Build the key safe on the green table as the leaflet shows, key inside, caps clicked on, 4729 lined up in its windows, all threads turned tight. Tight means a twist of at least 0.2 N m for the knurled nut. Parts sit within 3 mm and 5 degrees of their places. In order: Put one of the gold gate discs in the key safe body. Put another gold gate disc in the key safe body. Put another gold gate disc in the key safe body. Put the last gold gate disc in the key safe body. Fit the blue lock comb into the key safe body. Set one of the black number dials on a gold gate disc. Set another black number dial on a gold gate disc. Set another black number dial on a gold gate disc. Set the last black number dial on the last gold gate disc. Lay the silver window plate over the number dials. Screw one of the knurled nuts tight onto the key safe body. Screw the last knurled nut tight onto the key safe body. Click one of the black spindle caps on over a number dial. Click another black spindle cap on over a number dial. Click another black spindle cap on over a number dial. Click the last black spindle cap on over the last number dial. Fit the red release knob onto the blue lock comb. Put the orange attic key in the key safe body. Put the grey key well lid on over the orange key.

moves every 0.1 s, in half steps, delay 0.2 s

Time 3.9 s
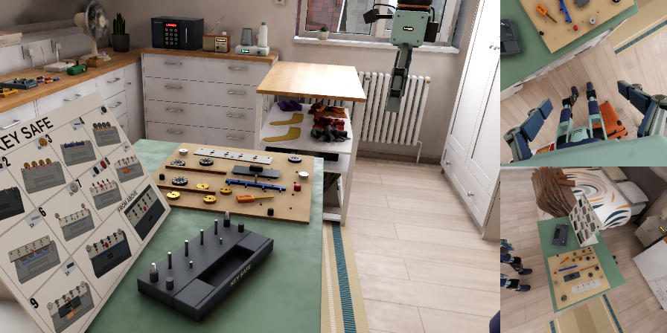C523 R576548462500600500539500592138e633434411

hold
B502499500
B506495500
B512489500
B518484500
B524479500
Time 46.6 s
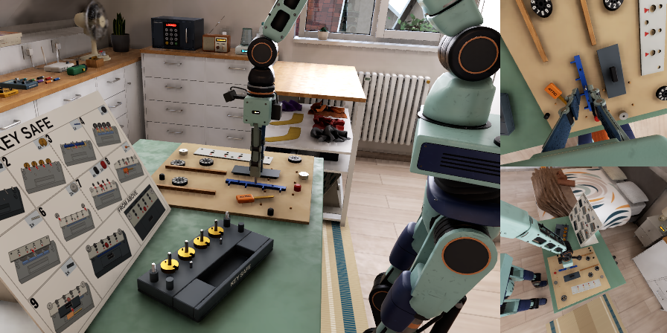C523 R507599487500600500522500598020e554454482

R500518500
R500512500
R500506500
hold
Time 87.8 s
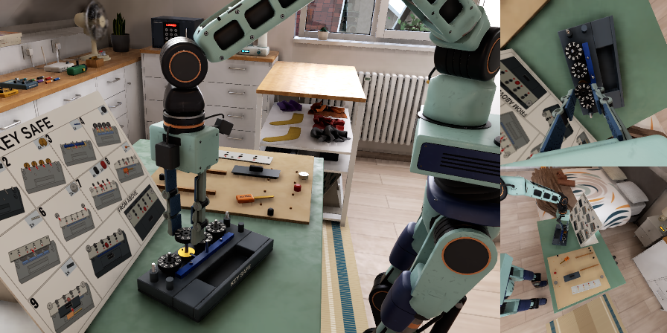C523 R474593405500600500585500448037e548479424

R500508500
hold
hold
hold
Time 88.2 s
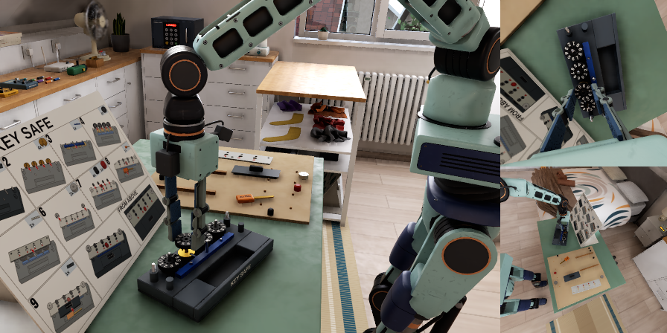C523 R474595405500600500585500448037e547480424

R500510500
R500520500
R500524500
R500520500
R500512500
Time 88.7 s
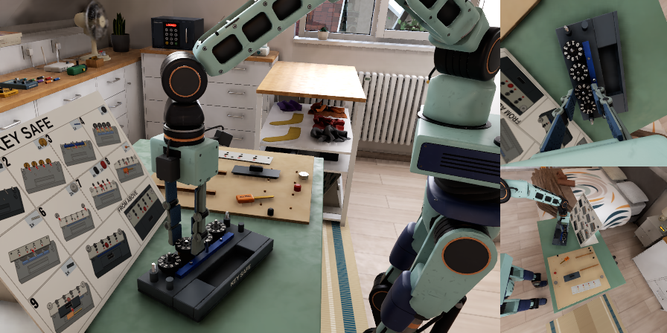C523 R474598405500600500585500448037e547481424

hold
hold
R500500500500498500510
R500500500500498500508
hold
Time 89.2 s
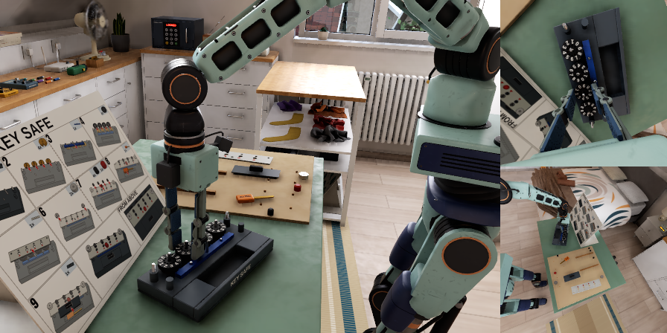C523 R474600405500600500585500448037e546483423

hold
hold
hold
R499474503
R501446509500498500500
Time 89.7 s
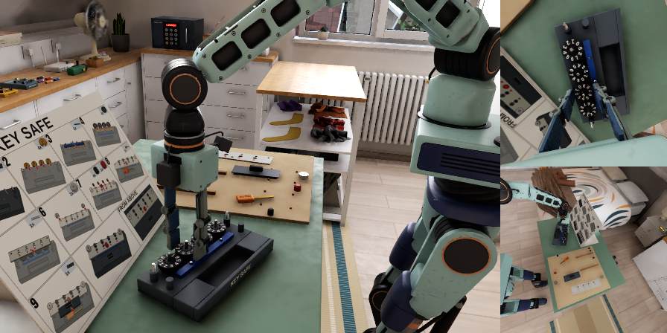C523 R474600405500600500586500448045e546483424

R505432540500486500500
R512438574502470499503
R513462605500458500500
R516488620499452498504
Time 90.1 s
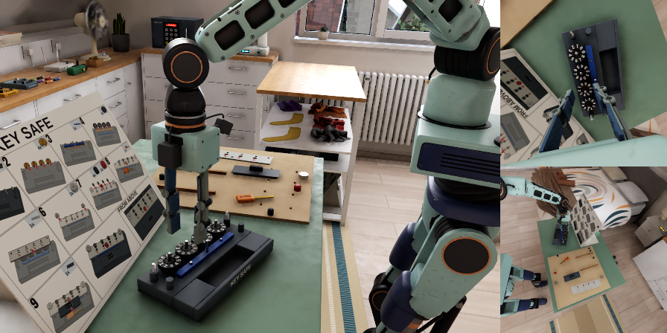C523 R475591408500600500588500452045e548476426

R516500627501450497500
R516500622501448497500
R517500624502448499500
R517500624502450499504
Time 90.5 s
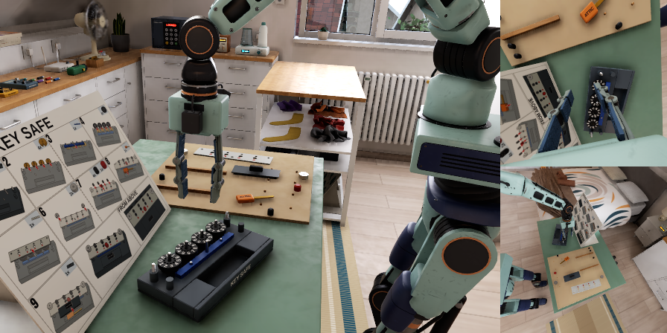C523 R478586433500600500599500484051e549465441

R516500627501450497500
R516500627499448498500
R517500624500448500500
R518500626500450500504
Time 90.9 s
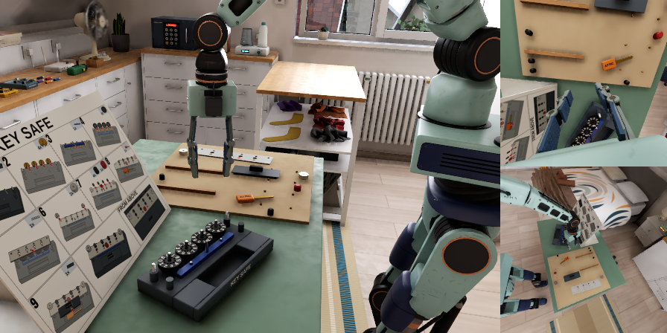C523 R481586456500600500598500518055e548459457

R518500626502450499500
R518500626501448497500
R517500624499448498500
R515500625500450500504
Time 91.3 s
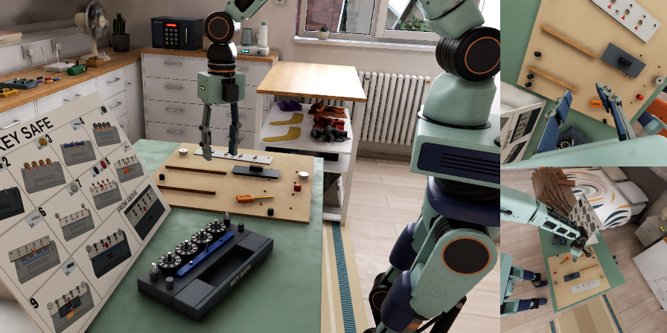C523 R485586487500600500582500558059e549457474

R516500627500450500500
R517504621500450500500
R517516617500450500500
R514532602500454500500
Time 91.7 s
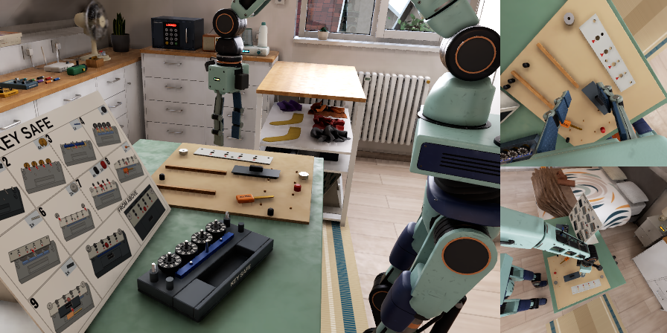C523 R488586514501600499554500584063e551459491

R509546566500470500500
R503550529502490499503
R500538507
R498524501
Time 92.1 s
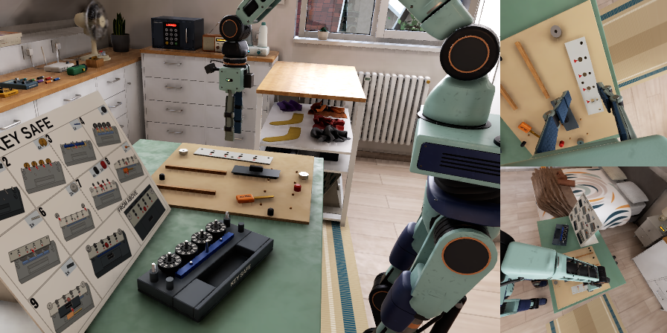C523 R491592535501600499525501597063e551466506

R500510500501500502500
hold
hold
hold
